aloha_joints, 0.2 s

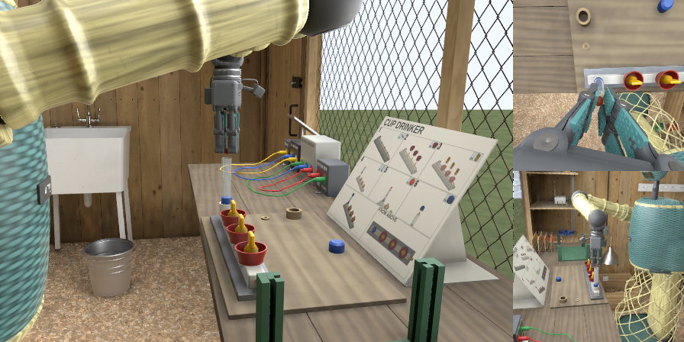R joints 107 -10 87 91 107 84 -62, 504 385 206, 0 0 -100, -31 -95 0, 11. Torso joints 658. Base. Camera 368 -652 374, 19 96 -21, 98 -19 1
[1.876, -0.180, 1.524, 1.588, 1.871, 1.468, -1.086, 0.10, 0.658, 0.000, 0.000, 0.000]

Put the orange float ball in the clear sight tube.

[1.868, -0.179, 1.516, 1.597, 1.862, 1.458, -1.079, 0.22, 0.658, 0.000, 0.000, 0.000]
